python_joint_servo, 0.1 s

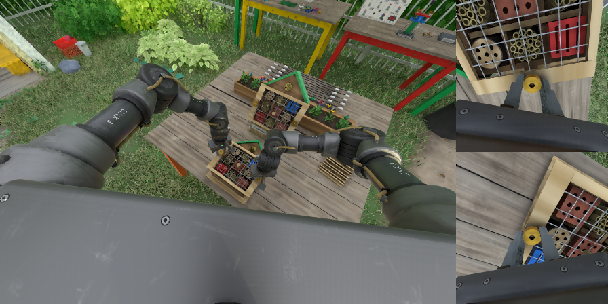R joints 60 17 -102 98 -73 -31 161, 384 -115 117, 0 0 -100, -13 99 0, 27. L joints 79 2 -132 74 -47 0 -157, 506 97 117, 0 1 -100, -59 81 1, 29. Torso joints 911. Base. Camera 115 8 848, 48 6 -88, 12 -99 0
right.servo_j([1.049, 0.296, -1.773, 1.703, -1.275, -0.541, 2.817])
right.gripper.move(0.027)
left.servo_j([1.377, 0.038, -2.303, 1.297, -0.817, -0.008, -2.749])
left.gripper.move(0.029)
torso.move(0.911)
base.move(0.000, 0.000, 0.000)

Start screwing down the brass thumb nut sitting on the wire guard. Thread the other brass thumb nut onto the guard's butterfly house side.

right.servo_j([1.049, 0.296, -1.773, 1.702, -1.275, -0.541, 2.816])
right.gripper.move(0.038)
left.servo_j([1.377, 0.038, -2.303, 1.296, -0.816, -0.007, -2.749])
left.gripper.move(0.044)
base.move(0.000, 0.000, 0.001)
